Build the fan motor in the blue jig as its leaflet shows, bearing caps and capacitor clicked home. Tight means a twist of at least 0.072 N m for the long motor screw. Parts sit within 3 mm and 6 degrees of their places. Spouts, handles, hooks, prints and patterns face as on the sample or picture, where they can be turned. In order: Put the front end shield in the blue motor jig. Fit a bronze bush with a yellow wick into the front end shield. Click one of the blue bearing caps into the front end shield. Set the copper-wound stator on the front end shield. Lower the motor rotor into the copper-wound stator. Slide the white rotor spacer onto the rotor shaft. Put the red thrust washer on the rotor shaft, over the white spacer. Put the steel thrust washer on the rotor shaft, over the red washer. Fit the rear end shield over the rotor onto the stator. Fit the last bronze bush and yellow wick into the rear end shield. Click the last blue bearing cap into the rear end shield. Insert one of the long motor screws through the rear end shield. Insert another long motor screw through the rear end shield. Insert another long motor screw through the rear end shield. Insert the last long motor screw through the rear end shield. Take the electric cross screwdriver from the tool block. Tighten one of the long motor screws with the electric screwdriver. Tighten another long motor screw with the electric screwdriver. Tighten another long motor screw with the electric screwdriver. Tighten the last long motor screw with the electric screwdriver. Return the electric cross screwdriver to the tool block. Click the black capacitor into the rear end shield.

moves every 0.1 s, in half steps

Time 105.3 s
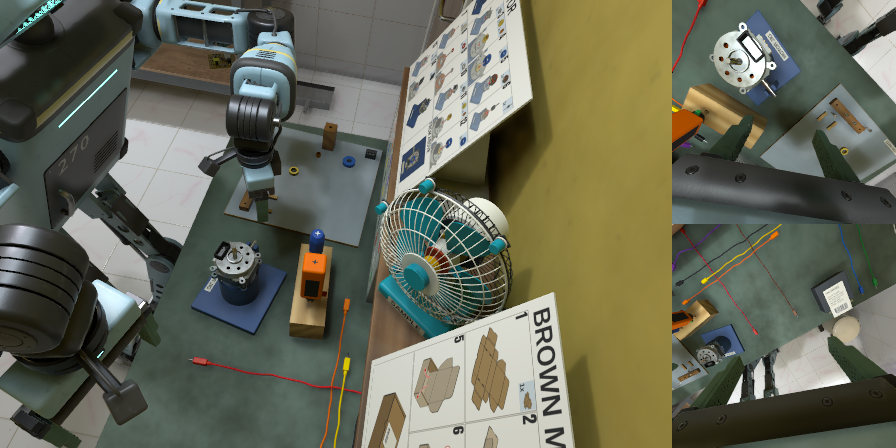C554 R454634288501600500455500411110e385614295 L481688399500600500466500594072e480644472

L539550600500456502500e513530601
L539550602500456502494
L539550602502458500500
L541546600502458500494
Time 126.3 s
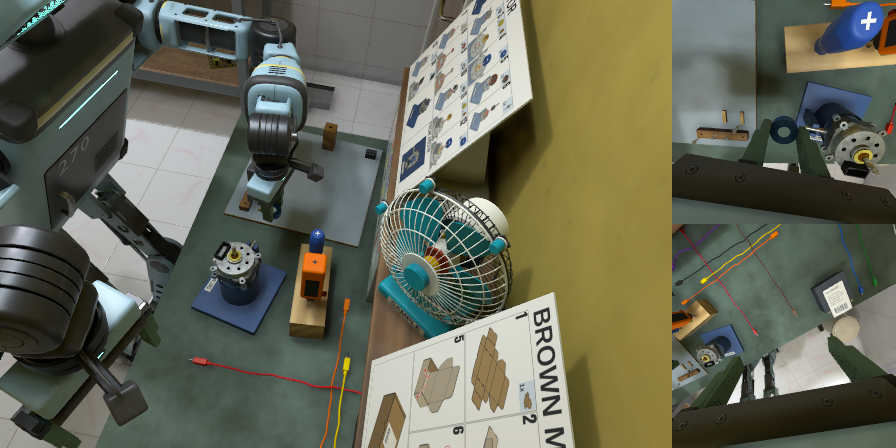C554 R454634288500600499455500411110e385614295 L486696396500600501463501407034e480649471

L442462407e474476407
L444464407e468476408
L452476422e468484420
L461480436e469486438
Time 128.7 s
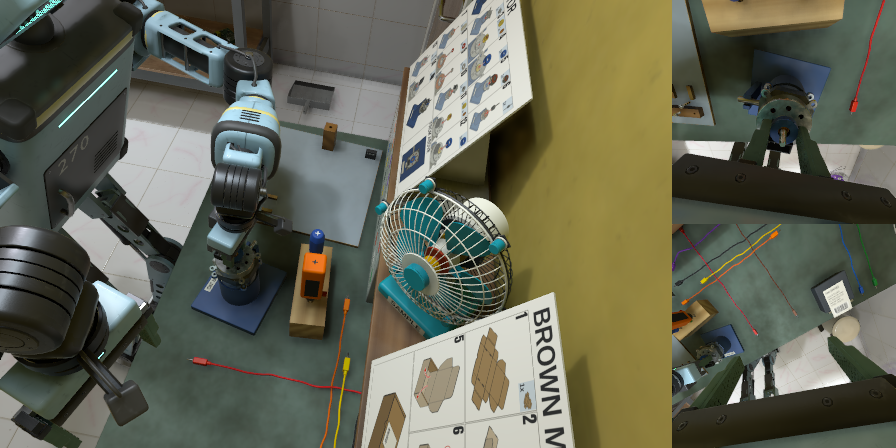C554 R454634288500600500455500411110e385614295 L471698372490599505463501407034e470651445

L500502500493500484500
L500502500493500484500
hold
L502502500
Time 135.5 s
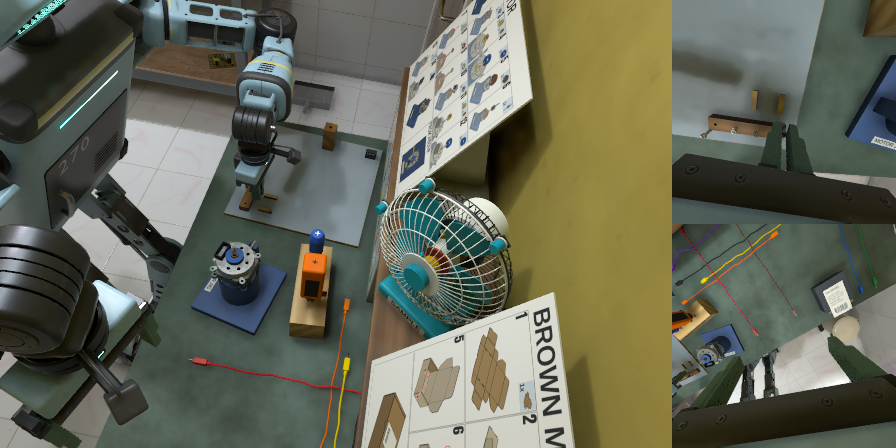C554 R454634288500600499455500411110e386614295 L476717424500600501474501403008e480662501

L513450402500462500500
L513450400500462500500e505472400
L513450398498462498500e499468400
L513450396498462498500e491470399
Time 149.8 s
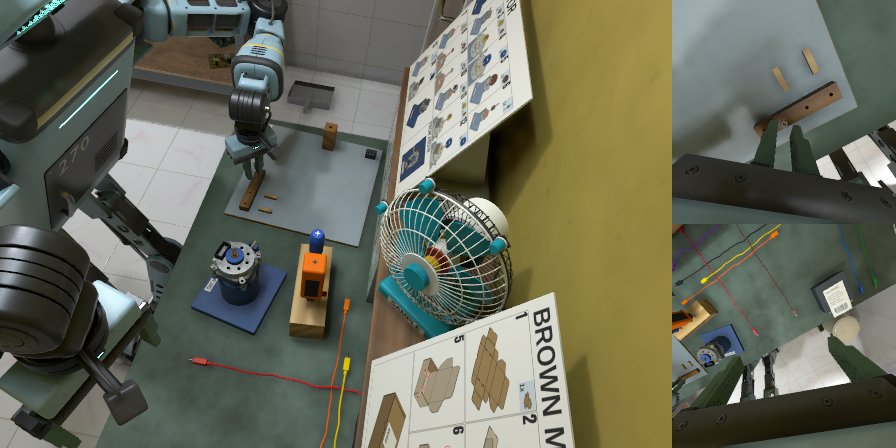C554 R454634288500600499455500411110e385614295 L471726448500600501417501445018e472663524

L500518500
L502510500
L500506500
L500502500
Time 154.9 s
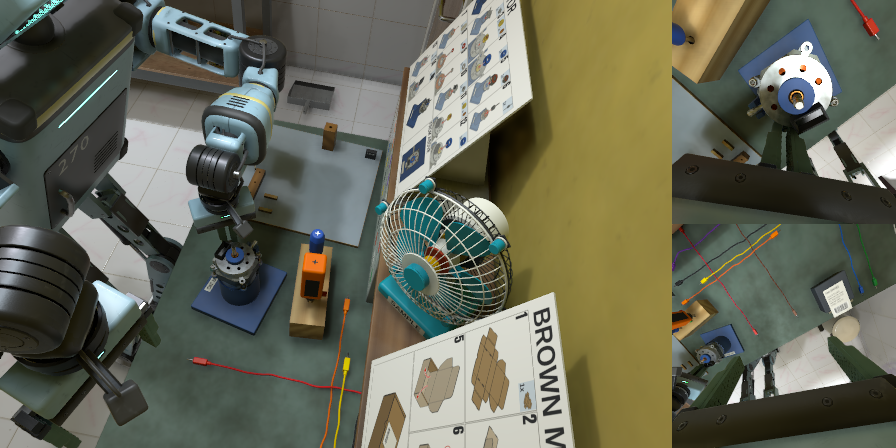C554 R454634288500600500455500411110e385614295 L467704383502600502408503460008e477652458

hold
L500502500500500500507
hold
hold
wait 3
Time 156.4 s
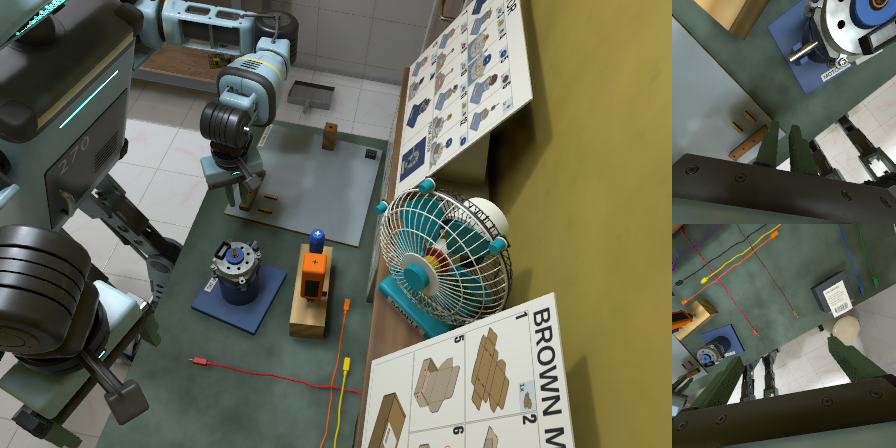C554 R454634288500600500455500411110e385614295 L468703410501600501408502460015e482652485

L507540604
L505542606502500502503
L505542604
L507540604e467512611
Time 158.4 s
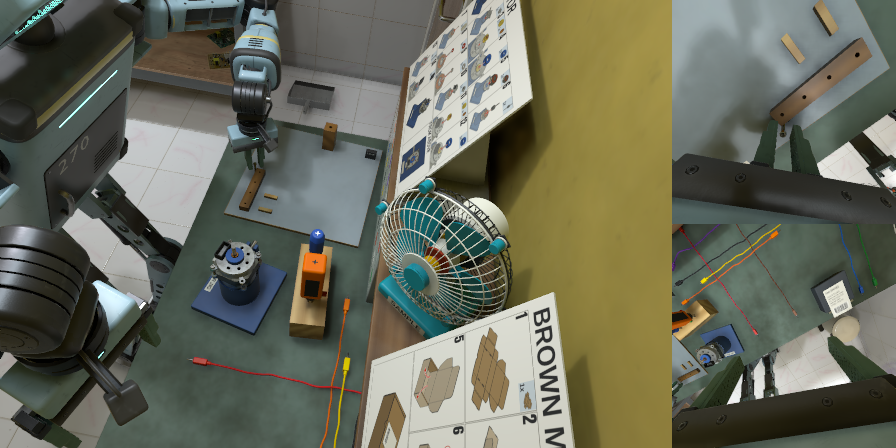C554 R454634288500600500455500411110e385614295 L470728459500600501408501460018e465662534

hold
L500500500500500500490
hold
hold
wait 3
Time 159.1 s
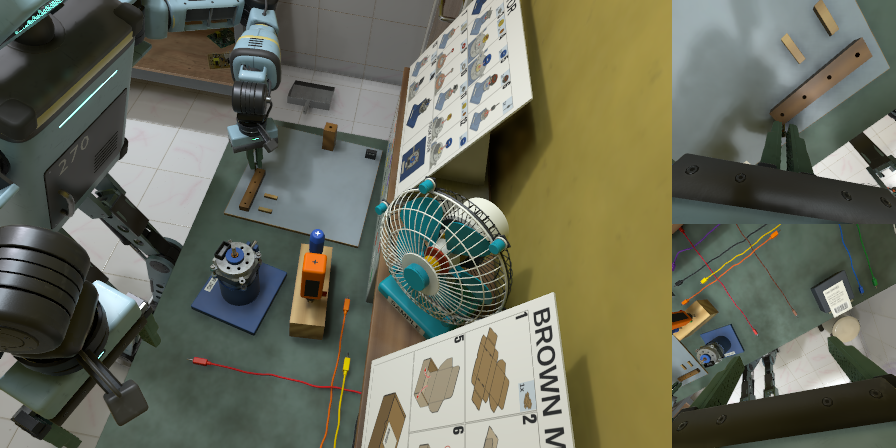C554 R454634288500600500455500411110e385614295 L470728459500600501408501460008e465662534

L500488500
L500474500
L500470500
L500470498
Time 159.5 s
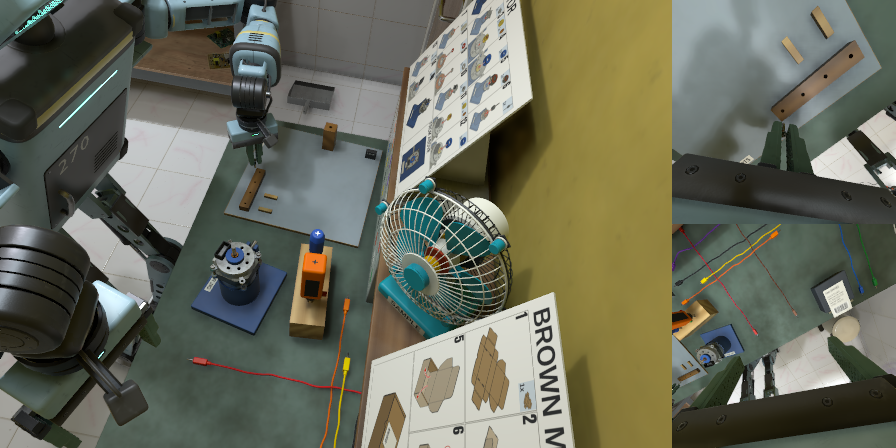C554 R454634288500600500455500411110e385614295 L470724459501600501408501460008e465661535

L501470482
L502468462
L505460432e541484434
L504452408e550480408
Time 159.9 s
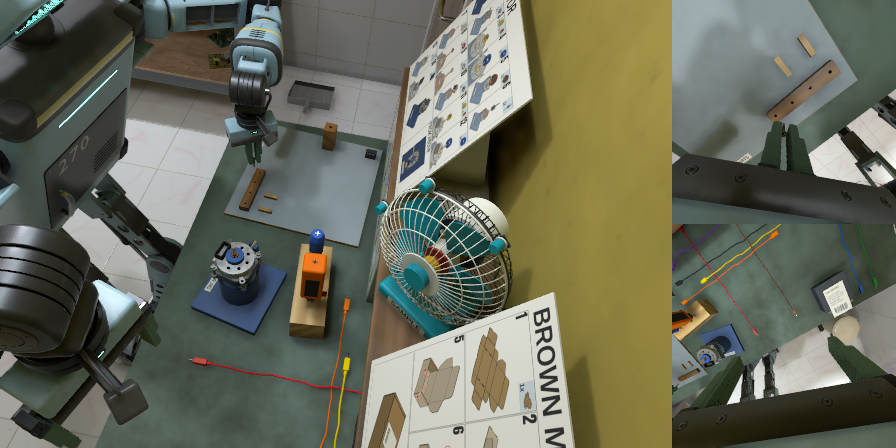C554 R454634289500600499455500411110e385614295 L471717451500600501408501460008e471658527

L505446394e549478394
L505446392e541476390
L505446392
L505446392500502500500
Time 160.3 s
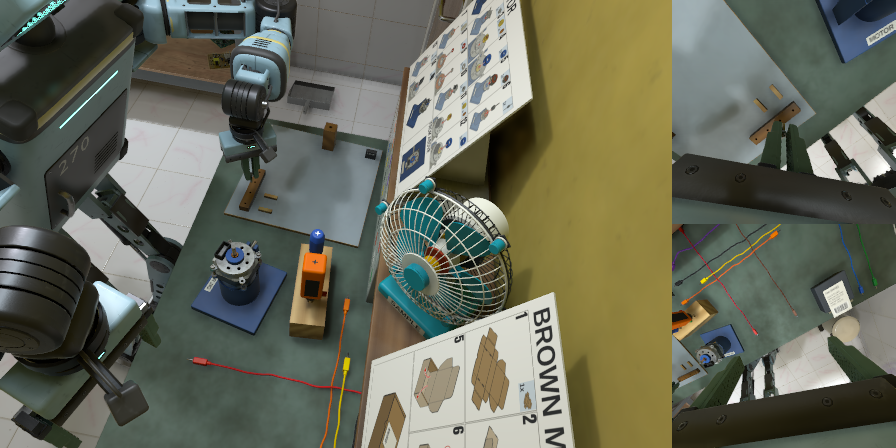C554 R454634288500600499455500411110e386614295 L472705427500600501408501460008e480653503

L505446392
L505448392
L505448392498500500500
L505448392e487464397
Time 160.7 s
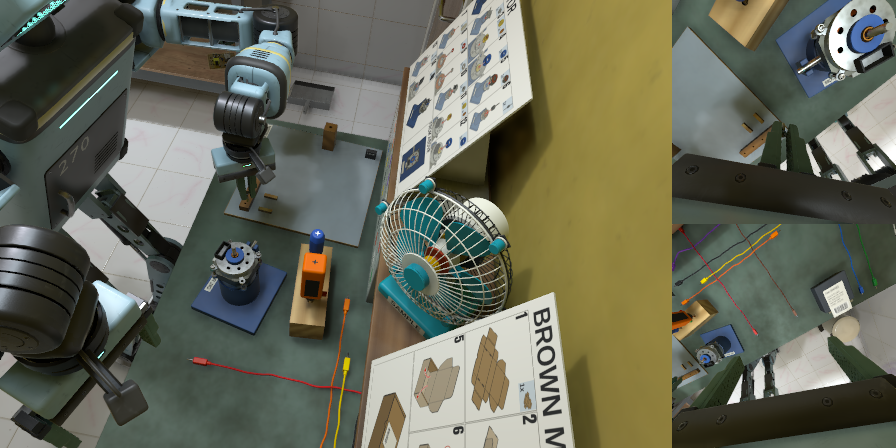C554 R454634288500600499455500411110e386614295 L474693403500600501408500461008e481647479

L505446392e477460393
L505448392e469464394
L505454390500502500500e459470392
L505468390e449476391
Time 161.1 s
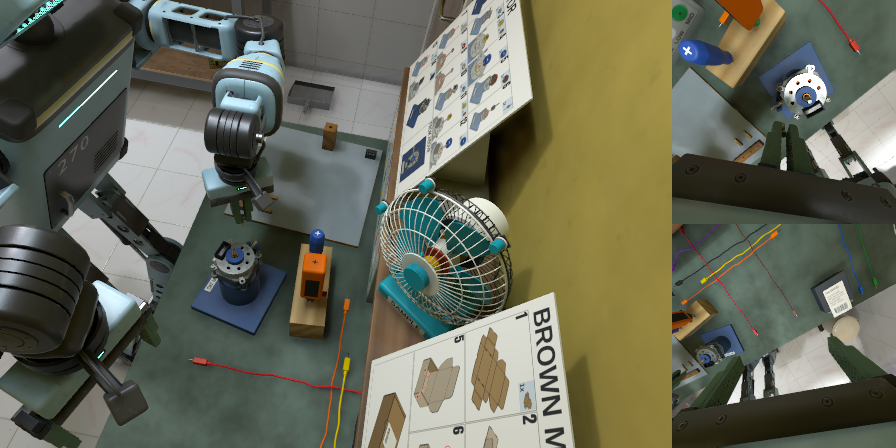C554 R454634288500600499455500411110e385614295 L475682380499600501408500461008e475639455

L505504396
L506546412
L507570442
L505572474
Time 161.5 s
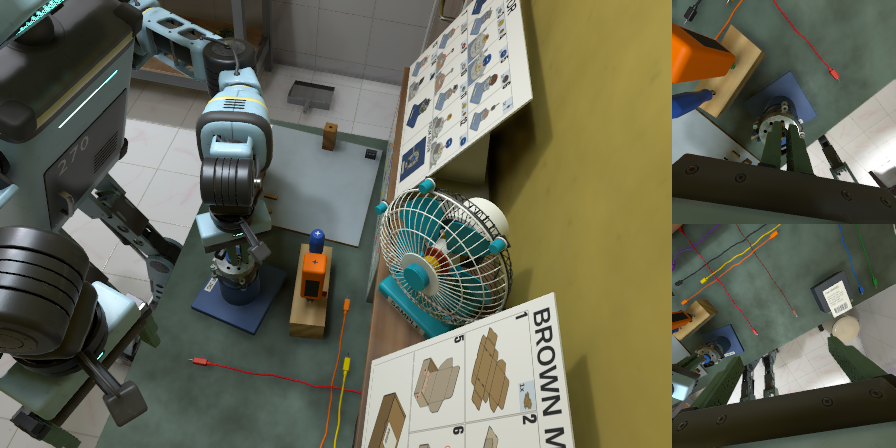C554 R454634288500600500455500411110e385614295 L475688361499600502408500462008e464642436

L504556494
L502532500
hold
L500504500
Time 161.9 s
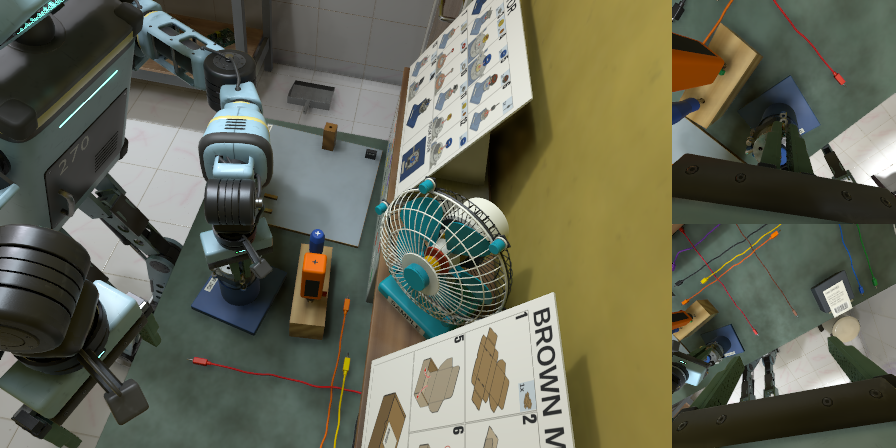C554 R454634288500600499455500411110e385614295 L476696360500600501408500462008e464646435

hold
hold
L500504502
L500508502
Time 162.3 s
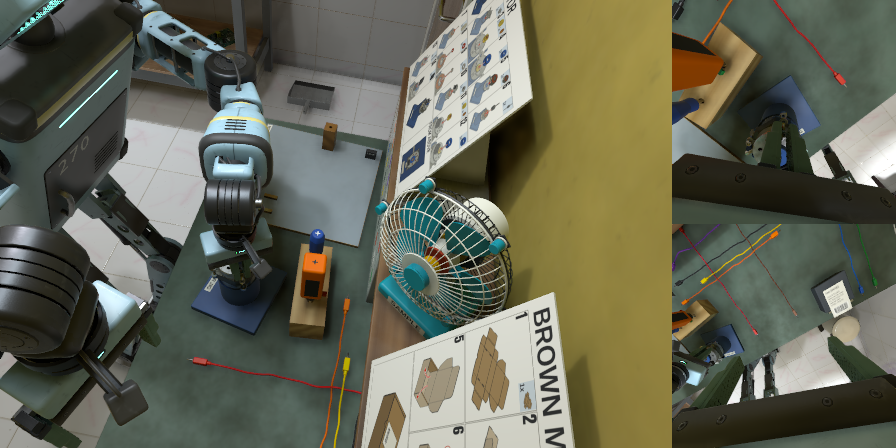C554 R454634288500600500455500411110e385614295 L476697360500600501408500462008e464647436

L500512500
L500512500500502500500
hold
hold
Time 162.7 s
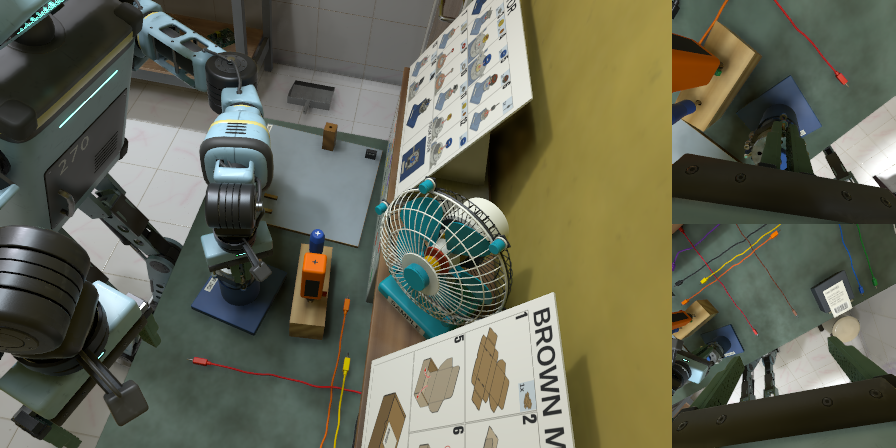C554 R454634288500600500455500411110e385614295 L476699360500600501407500463008e464648436

hold
L500512500
L500526500
L500526500
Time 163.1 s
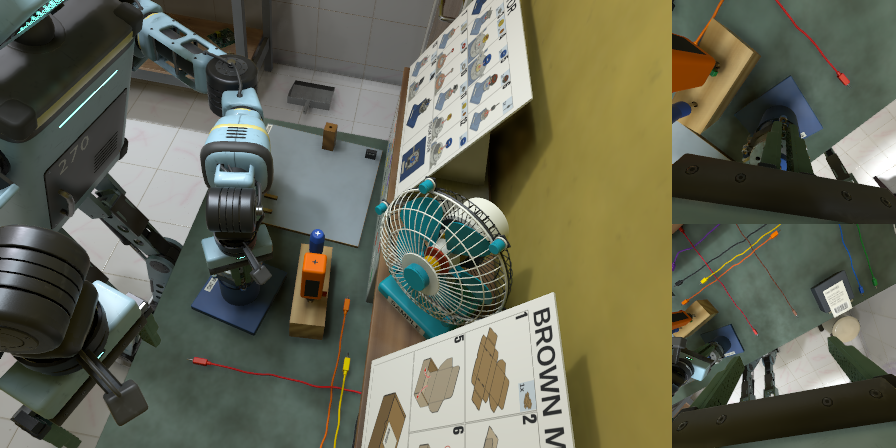C554 R454634288500600500455500411110e385614295 L476702360500600501407500463008e464649436

L500518500
L500508500e500498500
Le502494502
hold
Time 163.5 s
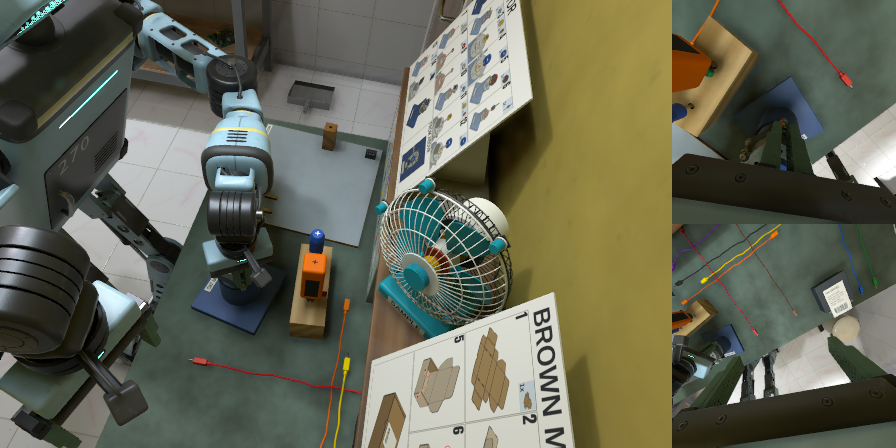C554 R454634288500600500455500411110e385614295 L476704360500600501407500462008e465650436

hold
L500500500500500500507
hold
hold
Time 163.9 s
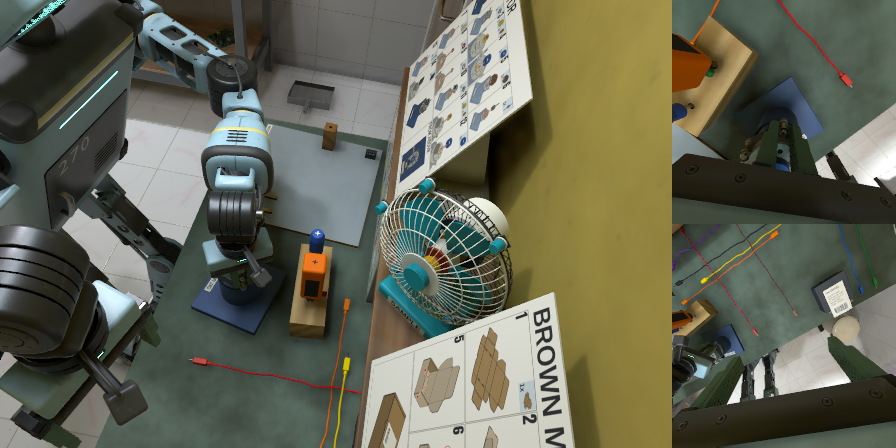C554 R454634288500600500455500411110e386614295 L476704360500600501407500462015e465650436

hold
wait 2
R511504515500508500500e506494504 L500478500500496500500
R525512531500518500500e514490509 L502452504500492500500
R541524554500526500500 L505424518500484500500
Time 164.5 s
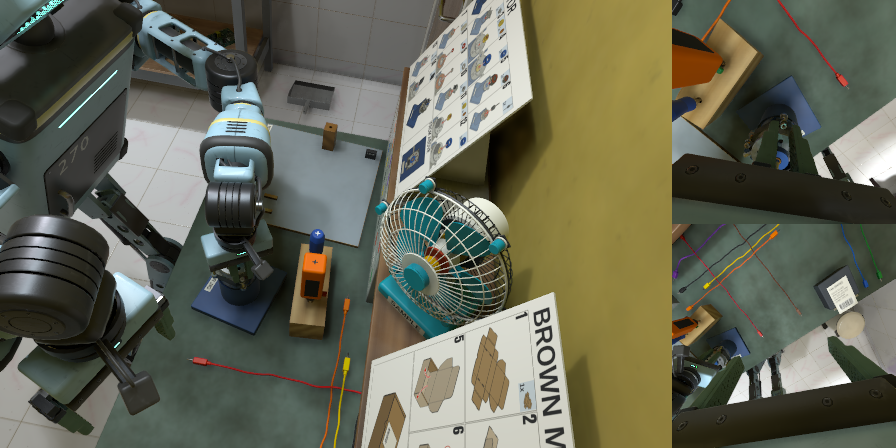C554 R458635293500600499447500415110e387613296 L476697361500600501409500458015e465647436

R555538571500532500500 L512412541500476500500
R562544579500536500500 L521424571500472500500
R566546581500538498492 L527452597500470500500e552476595
R566548583500538498500 L531486610500472500500e551494609
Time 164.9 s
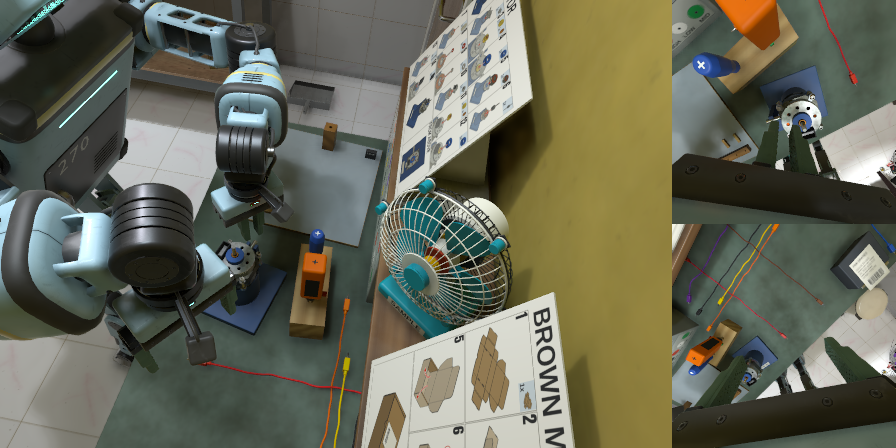C554 R471645310501600499426500432102e396614300 L481683378500600500420500440015e473640450

R562546581500538500493 L531510614500476500503e545508614
R562548579500538500500 L530522618500478502500e536518618
R564548579502536498494 L531524616500478502503e527520613
R564546581502536498500 L531524614502478502500e517516611
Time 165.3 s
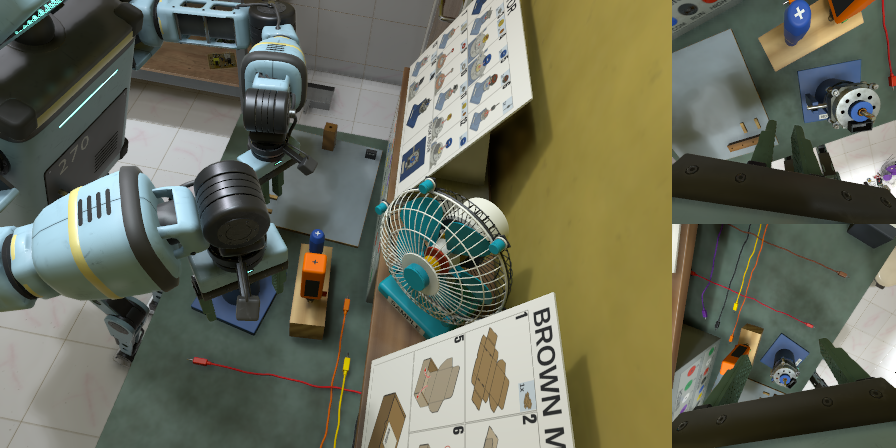C554 R485656328500600500410500456090e409614308 L487687403500600500431500427021e481642476

R562550581500538500494 L531526616502478502500
R564544579500538498500e559508559 L531522616500480500500
R564548579500536498493 L531524616500480500505
R562550579500536498500 L531524616502478500500
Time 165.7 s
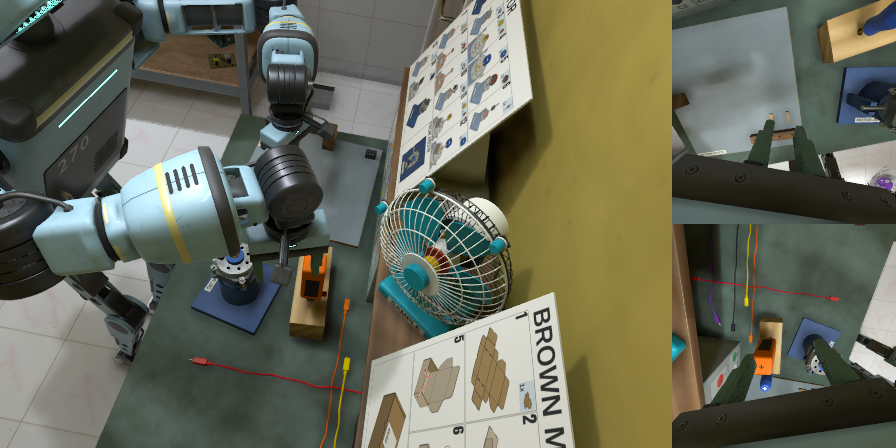C554 R499666346500600500402500483077e423617321 L493692428500600500444500417026e480646501

R560552577500536500494 L531526614502478500500
R551542563500532498500 L531522612500480500500
R536536548500524498490 L531522614500480500505e463508594
R519526525500514498500 L529522613502478500500e458504590
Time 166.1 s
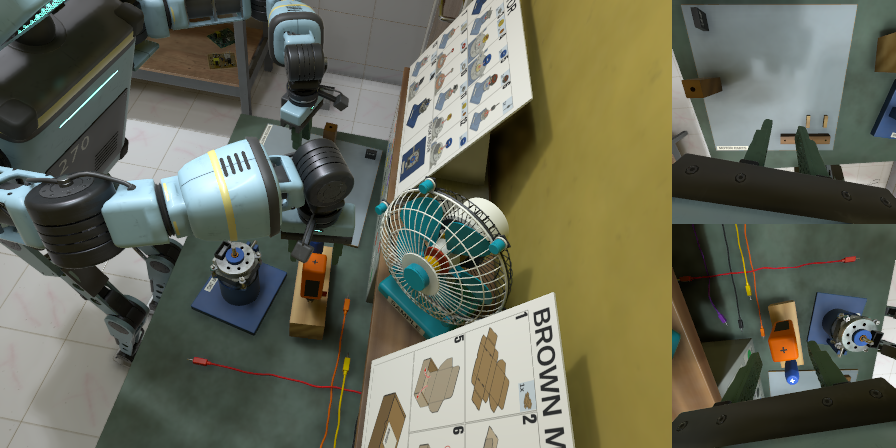C554 R508676359501600500400501504061e433624335 L500697454500600500458500409031e474649523

R508518508500506500500 L529522613502478500500e454506582
L529524611500478500500e452506574
L531526612500478500505
L527526597500482500500
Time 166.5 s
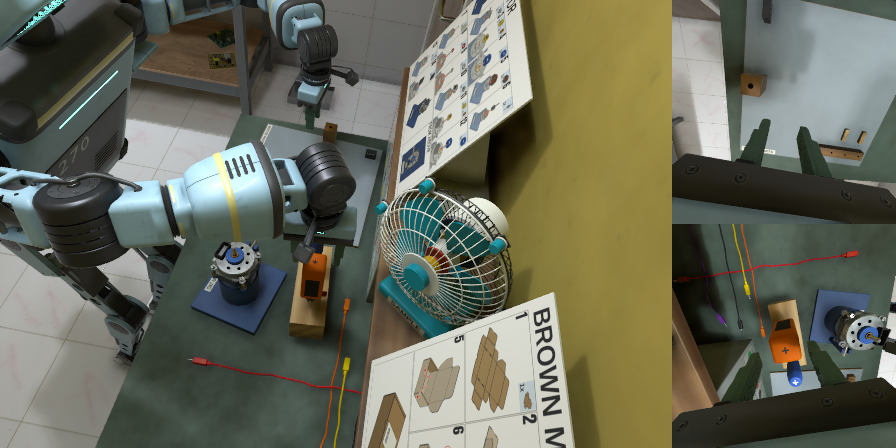C554 R509677359500600500400500506061e435625337 L506703478500600500474500404036e463651540

L520522575500486500504
L510520543502490500500
L505516516
L502510502500498500500
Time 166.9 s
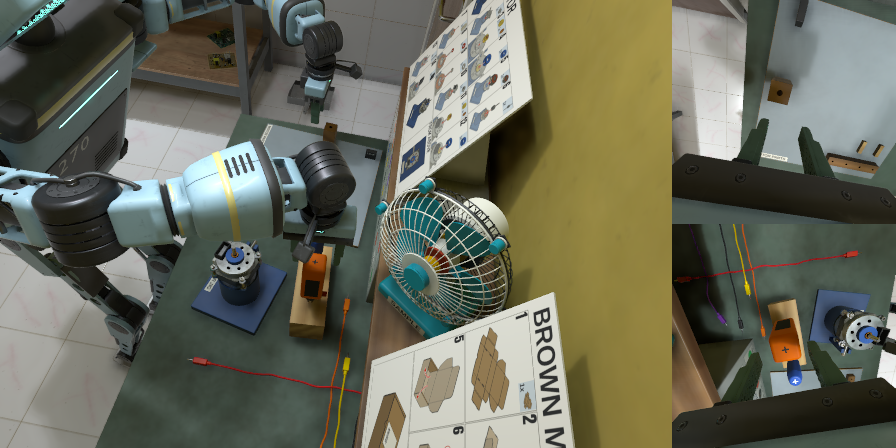C554 R509677359501600500400501506061e434625337 L508707486500600501479500402040e458652545

hold
hold
hold
R502510502500502500500
R506520504
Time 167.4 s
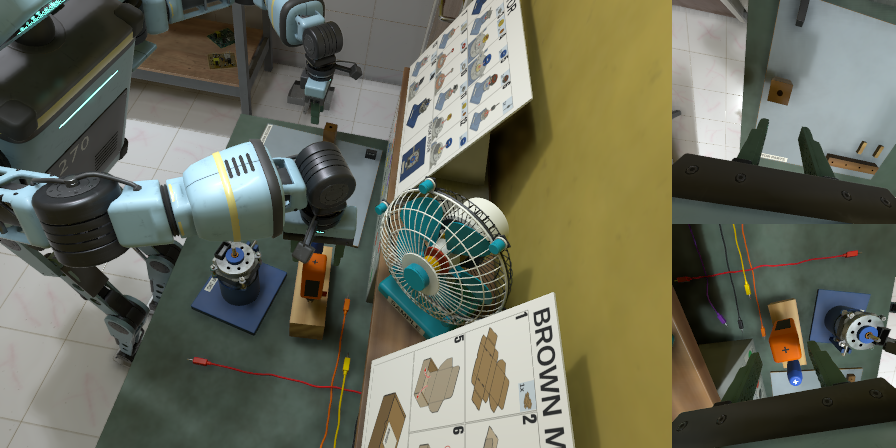C554 R509678359501600500400501506061e435625337 L508707486500600500480500402040e458652545

R504530504
R502534502
R500542498
R500546498
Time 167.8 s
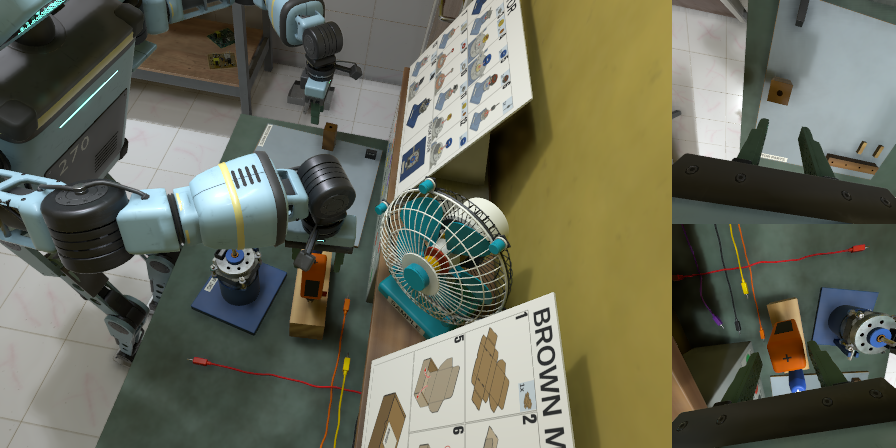C554 R509685360500600500400500506061e435629336 L508707486500600500480500402040e458652545

R500548500
R500544500
R500530500
R500518500
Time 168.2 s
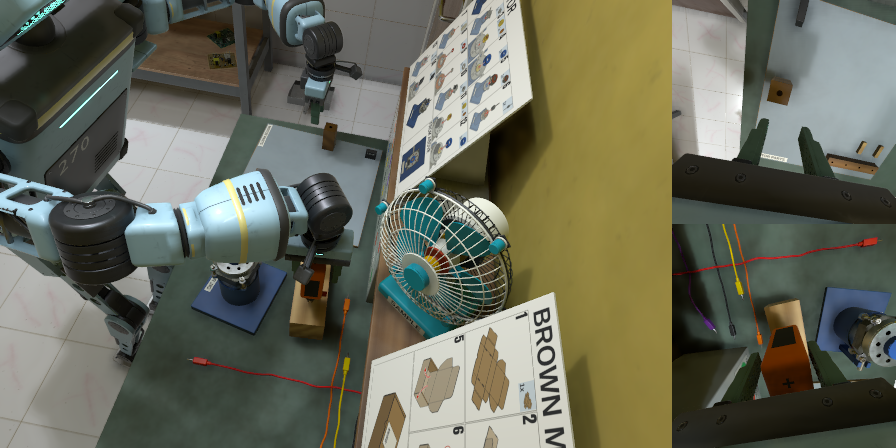C554 R509694360500600500400500507061e436633335 L508707486500600500480500402040e458652545

R500506500
hold
R500500500
R500500500500500500469
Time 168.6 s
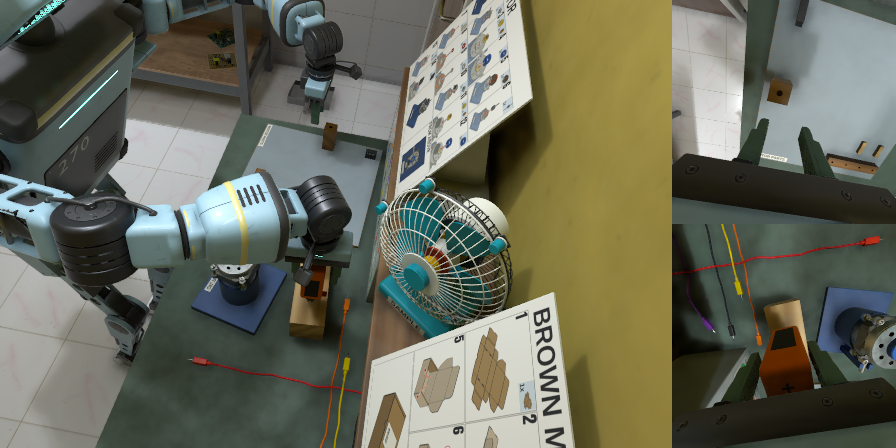C554 R509695360501600500400501507061e436634335 L508707486500600500480500402040e458652545

hold
hold
hold
hold
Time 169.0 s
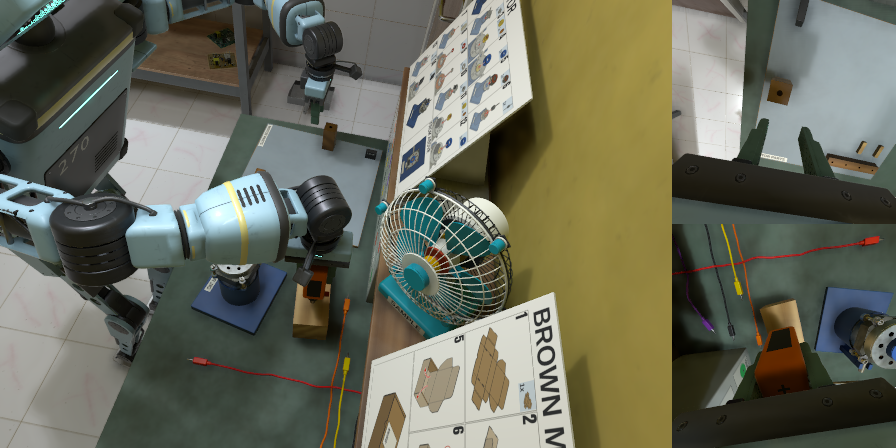C554 R509695360500600500400500507042e436634335 L508707486500600500480500402040e458652545

hold
R500480500e498484504
R500456500e496472506
R502428500
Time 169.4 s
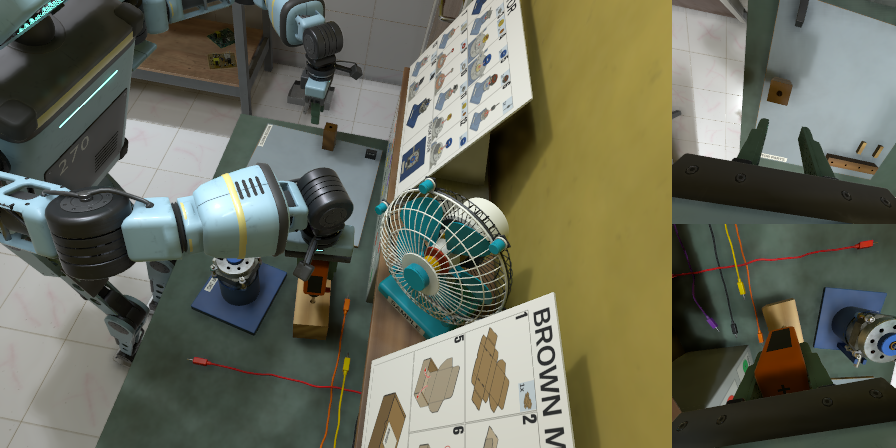C554 R509689360500600500400500506042e436631336 L508707486500600500480500402040e458652545

R500420500
R500424500
R498444502
R488460509 L500500500
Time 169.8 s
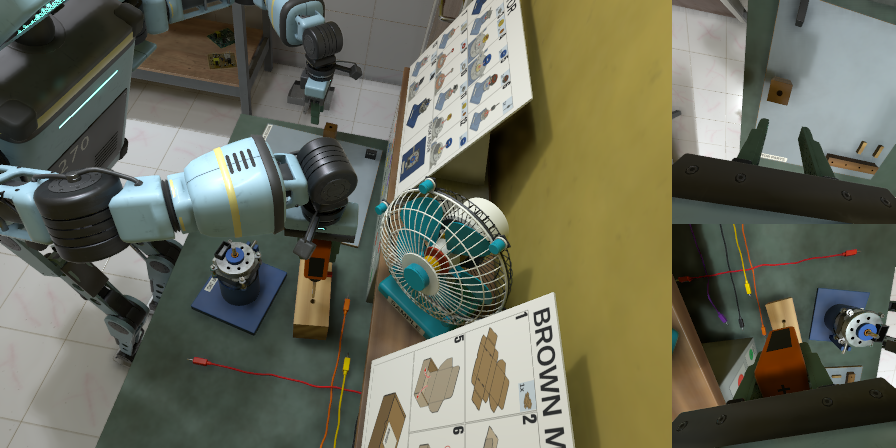C554 R509675360501600500400501506042e435624338 L508707486500600500480500402040e458652545

R471466517
R447464529
R426454543
R416450550e454448464
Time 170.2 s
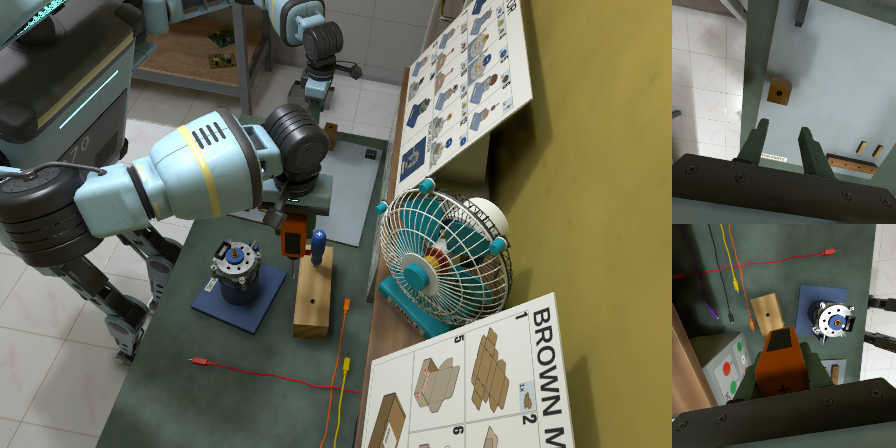C554 R496666367501600500400501506042e429616332 L508707486500600500480500402040e458652545

R416454550e457450474
R426466543
R440478533
R465494520
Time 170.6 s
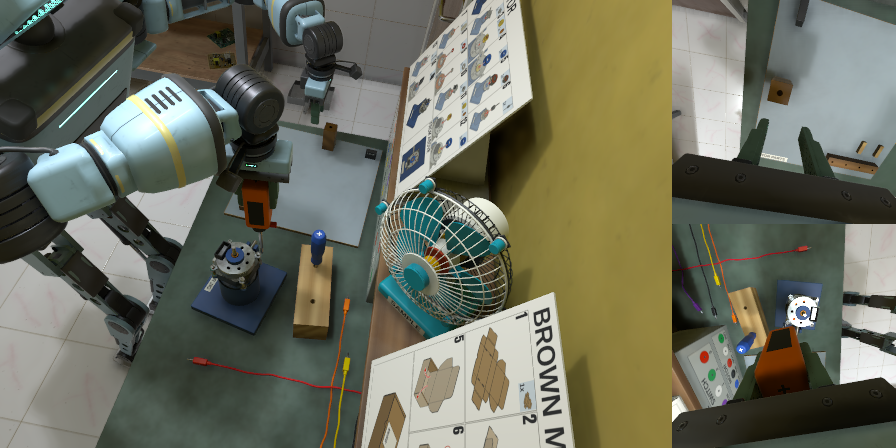C554 R481659375501600500400501506042e421608327 L508707486500600500480500402040e458652545

R488504509
hold
R500502500
hold
hold
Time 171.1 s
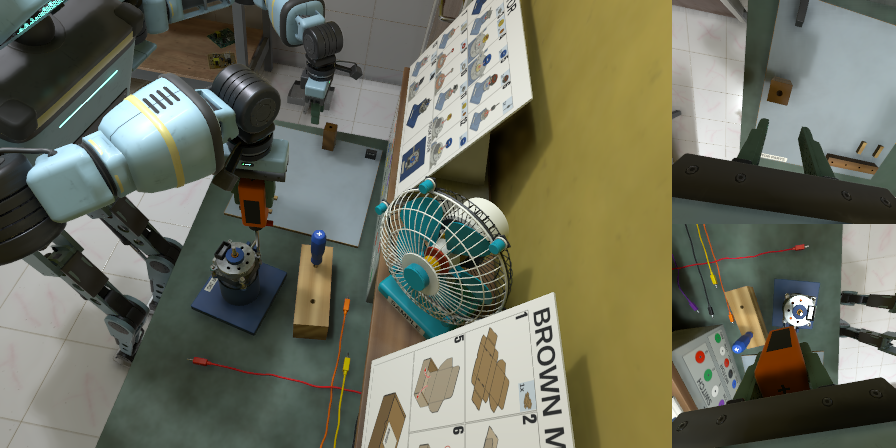C554 R481660376501600500400501506042e421608326 L508707486500600500480500402040e458652545

R500502500
R500506500
R500506502
R500506502
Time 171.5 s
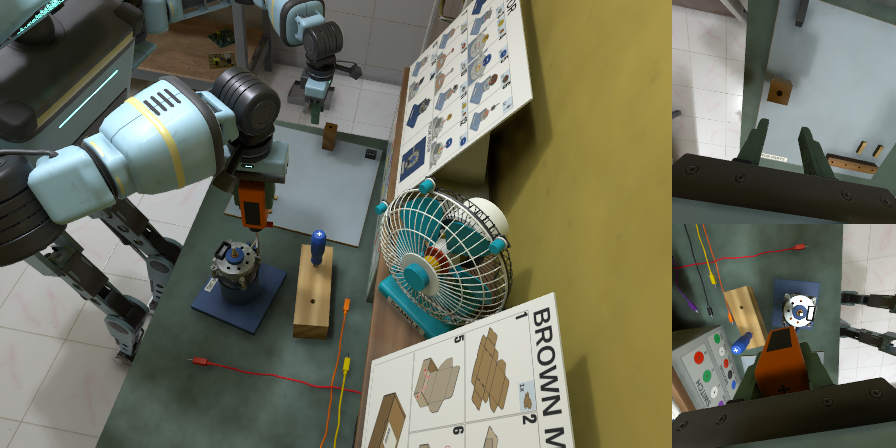C554 R481662376500600500400500506042e421608326 L508707486500600500480500402040e458652545

R500508502
R500510500
R500510500
R500512500
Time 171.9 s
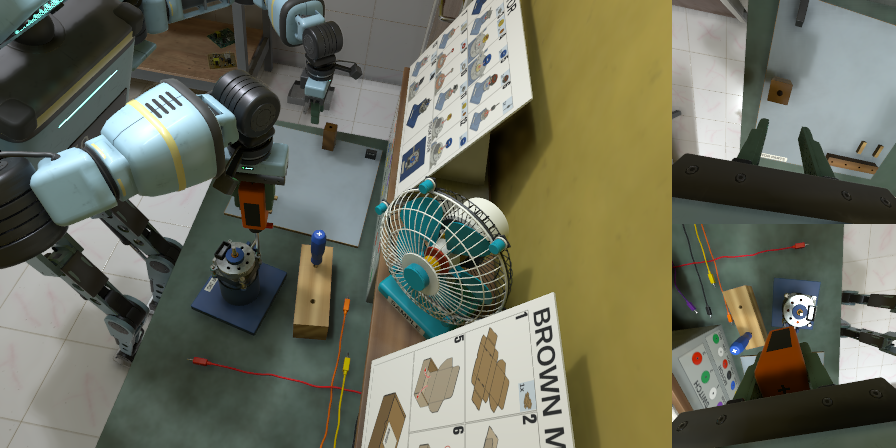C554 R481663376501600500400501506042e422609326 L508707486500600500480500402040e458652545

hold
R500514498500500500500
hold
hold
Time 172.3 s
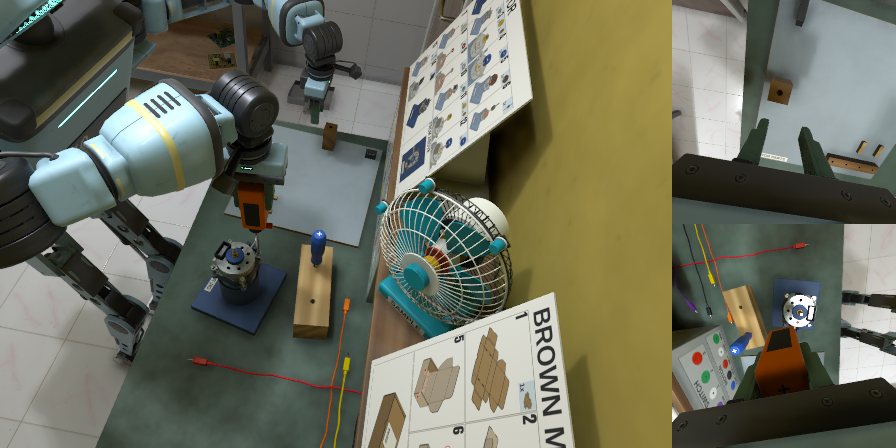C554 R480663376501600500400501507042e421609326 L508707486500600500480500402040e458652545

R502512500
hold
hold
hold
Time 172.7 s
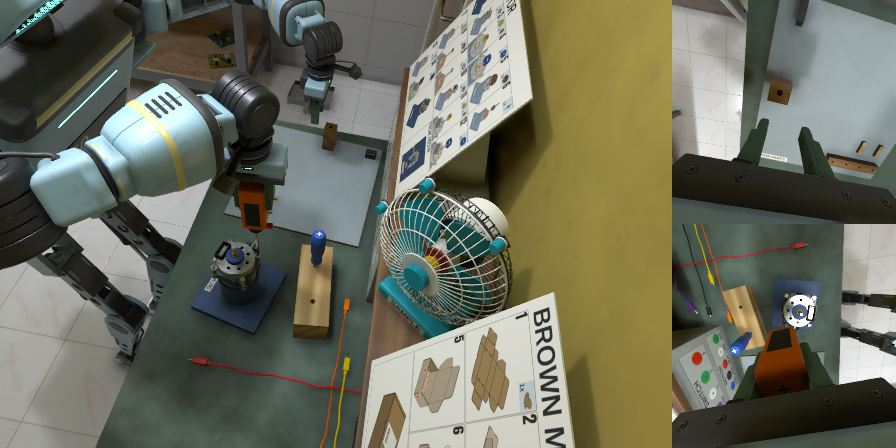C554 R481663376501600500400501507042e422609326 L508707486500600500480500402040e458652545

hold
R500512500
hold
hold
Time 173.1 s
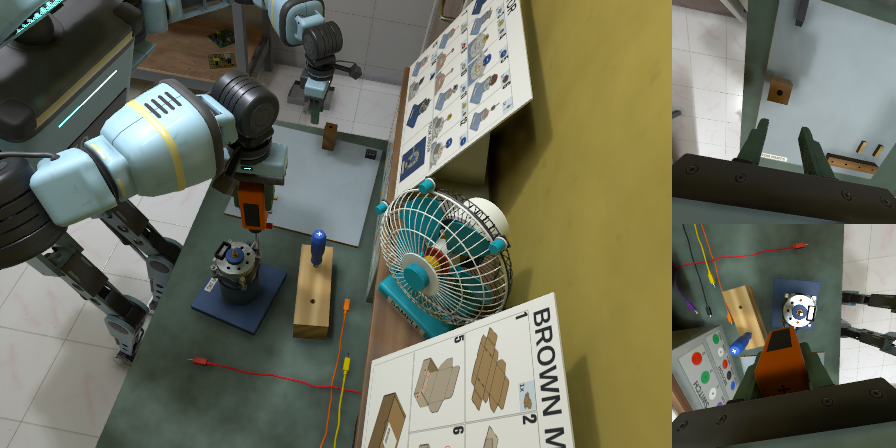C554 R480663377501600500400501506042e422609326 L508707486500600500480500402040e458652545

R502512498
hold
hold
hold
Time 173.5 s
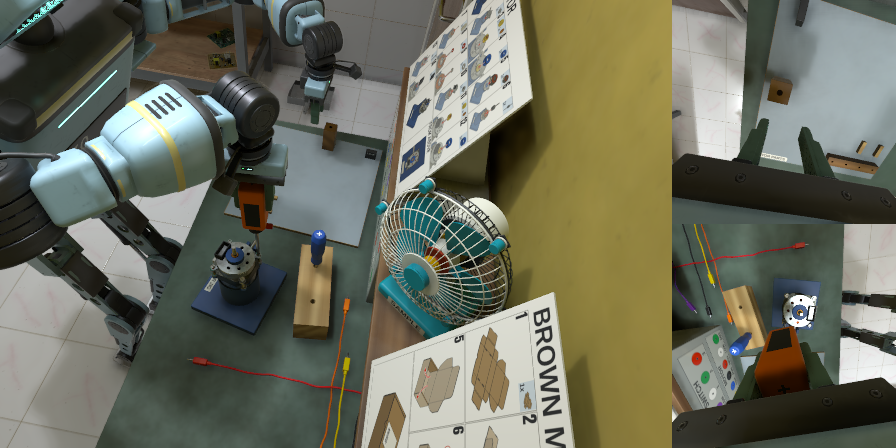C554 R480663376501600500400501507042e422609326 L508707486500600500480500402040e458652545

hold
hold
hold
hold
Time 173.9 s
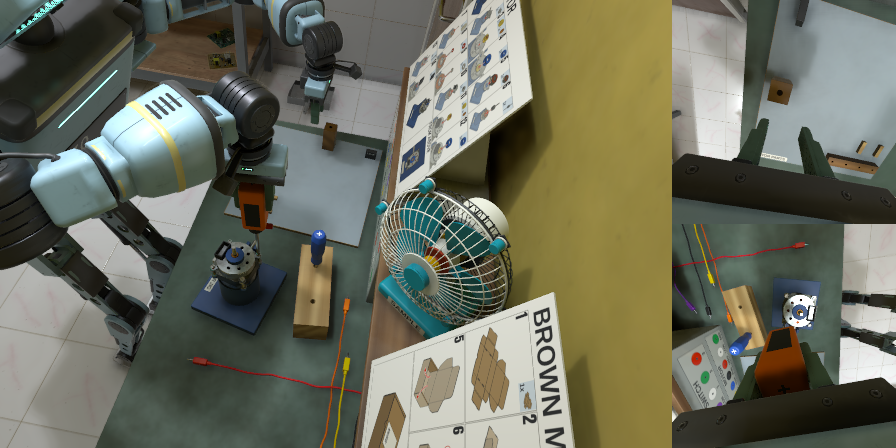C554 R481663376501600500400501506042e422609326 L508707486500600500480500402040e458652545

R500512500
hold
hold
hold
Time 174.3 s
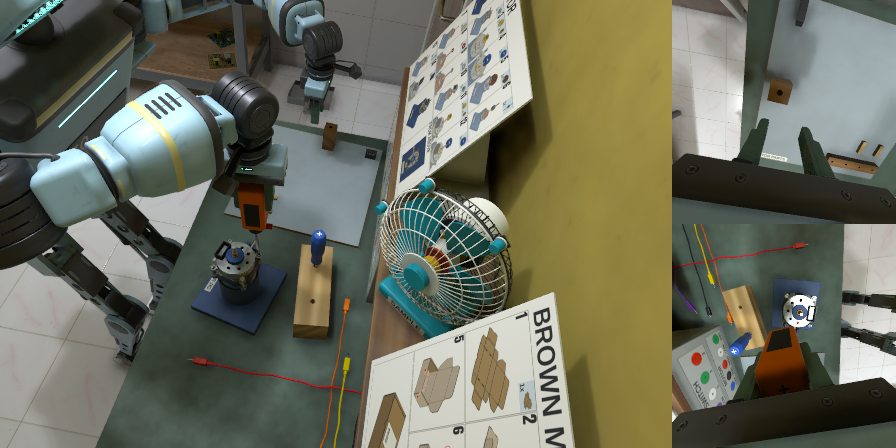C554 R480664376501600500400501507042e422609326 L508707486500600500480500402040e458652545

hold
hold
hold
hold
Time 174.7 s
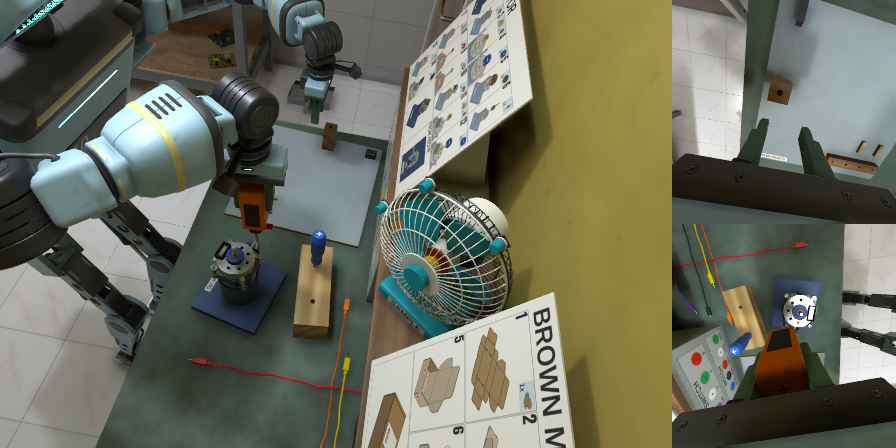C554 R480664376501600500400501507042e422609326 L508707486500600500480500402040e458652545

hold
R502512500
hold
hold
